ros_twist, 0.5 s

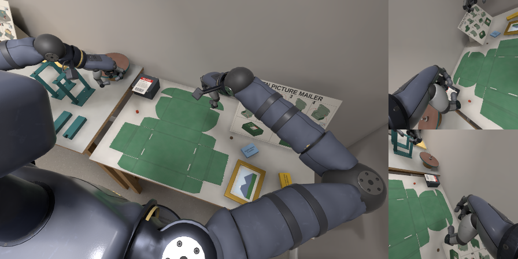R 534 -146 364, 9 4 -100, 76 64 9, 24, tips 16 19 106, 17 73 107, 6 44 74, -10 40 66, -21 39 59. L 498 218 338, 8 -3 -100, -76 64 -8, 10, tips 17 -29 104, 18 -64 104, 6 -44 72, -10 -40 64, -21 -39 58. Base. Camera 81 -221 885, 51 13 -85, 32 -95 4

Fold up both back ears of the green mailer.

right_twist: {linear: {x: 0.031, y: -0.048, z: -0.226}, angular: {x: 0.01, y: -0.09, z: 0.64}}
right_gripper: {position: 0.021}
right_thumb: {thumb_x: 0.000, thumb_y: 0.004, thumb_z: 0.000}
right_index: {index_x: -0.001, index_y: 0.002, index_z: 0.000}
right_middle: {middle_x: 0.000, middle_y: 0.000, middle_z: 0.000}
right_ring: {ring_x: 0.000, ring_y: 0.000, ring_z: 0.000}
right_little: {little_x: 0.000, little_y: 0.000, little_z: 0.000}
left_twist: {linear: {x: 0.066, y: -0.033, z: -0.203}, angular: {x: -0.01, y: -0.08, z: -0.64}}
left_gripper: {position: 0.022}
left_thumb: {thumb_x: -0.002, thumb_y: 0.033, thumb_z: 0.011}
left_index: {index_x: -0.006, index_y: -0.032, index_z: 0.014}
left_middle: {middle_x: 0.000, middle_y: 0.000, middle_z: 0.006}
left_ring: {ring_x: 0.000, ring_y: 0.000, ring_z: 0.006}
left_little: {little_x: -0.001, little_y: 0.000, little_z: 0.005}
cmd_vel: {linear: {x: 0.000, y: 0.000}, angular: {z: 0.000}}
